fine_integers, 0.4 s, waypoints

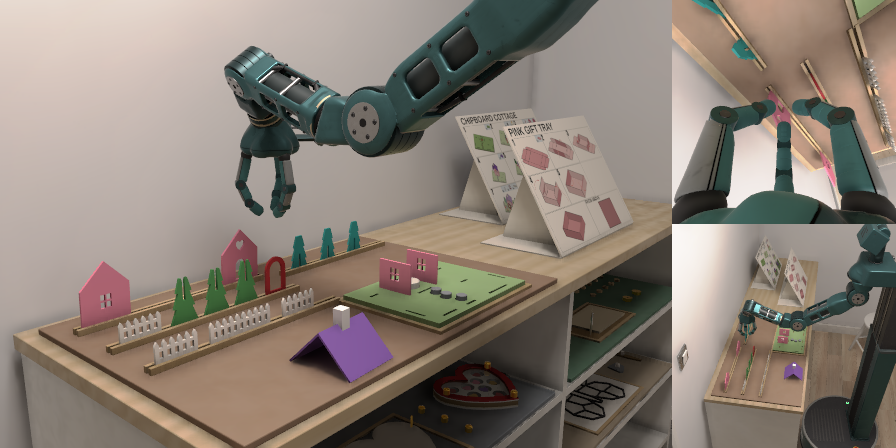R 641 -125 955, 4 -3 -100, -29 96 -4, 24, tips 0 -20 152, 18 10 152, -17 10 152. Base. Camera -107 744 1193, 56 -80 -23, -82 -57 -1
64065,-12513,95501,-4620,30665,-502,2397,0,-2029,15236,1768,1021,15242,-1744,1007,15218,0,0,0

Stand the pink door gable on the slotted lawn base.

68906,-9615,94819,-5942,29832,-481,2434,0,-2072,15237,1785,1015,15238,-1735,1044,15214,0,0,-3
